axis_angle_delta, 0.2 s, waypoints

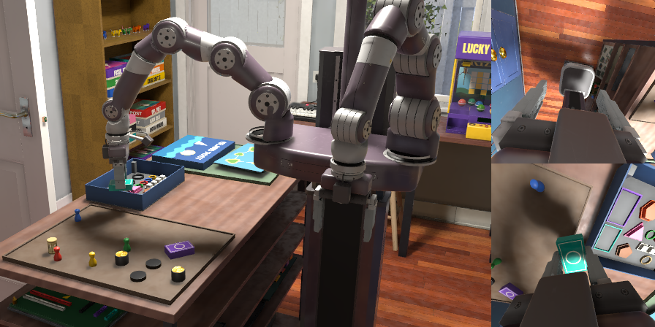R 159 -620 109, 0 0 -100, -87 -49 0, 43. L 400 104 213, 0 0 -100, 0 -100 0, 94. Base. Camera 1451 322 738, -87 -36 -34, -39 92 2

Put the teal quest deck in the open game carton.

right position: -3.3 -0.9 -0.1; rotation: 0.00 0.00 -1.00 9.8; gripper: 3.7
left position: 0.0 0.0 0.0; rotation: -0.55 -0.84 0.00 0.1
base: 0.0 0.0 0.0
